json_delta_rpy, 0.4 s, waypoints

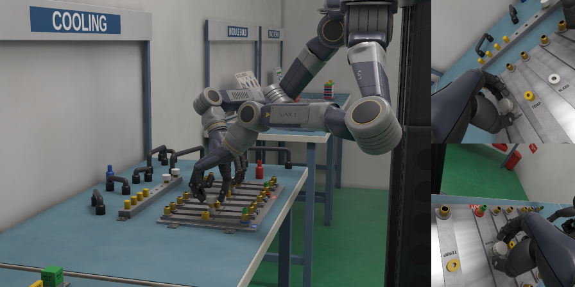R 396 -7 56, 0 0 -100, -54 84 0, 31, tips 15 24 124, 24 69 125, 6 70 126, -10 40 66, -22 40 59. L 443 195 58, 0 0 -100, -96 27 0, 31, tips 15 -24 124, 24 -70 126, 6 -70 126, -10 -40 66, -21 -39 60. Base. Camera 379 1584 440, 4 -98 -18, -100 -4 0

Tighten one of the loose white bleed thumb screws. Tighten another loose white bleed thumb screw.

{"right": {"position": {"x": 1.2, "y": -0.4, "z": -0.6}, "rotation": {"roll": 0.4, "pitch": 0.1, "yaw": 24.8}, "thumb": {"thumb_x": 0.2, "thumb_y": 0.1, "thumb_z": 0.0}, "index": {"index_x": 0.0, "index_y": 0.1, "index_z": 0.0}, "middle": {"middle_x": 0.0, "middle_y": -0.1, "middle_z": 0.0}, "ring": {"ring_x": 0.0, "ring_y": 0.0, "ring_z": -0.5}, "little": {"little_x": 0.3, "little_y": -0.1, "little_z": -0.6}}, "left": {"position": {"x": 1.4, "y": 0.8, "z": 0.0}, "rotation": {"roll": 0.0, "pitch": -0.2, "yaw": 25.9}, "thumb": {"thumb_x": 0.4, "thumb_y": -0.4, "thumb_z": 0.0}, "index": {"index_x": 0.0, "index_y": -0.1, "index_z": 0.0}, "middle": {"middle_x": 0.0, "middle_y": 0.1, "middle_z": 0.0}, "little": {"little_x": 0.2, "little_y": 0.0, "little_z": 0.1}}, "base": {"forward": 0.2, "left": 0.0, "turn_left": 0.0}}
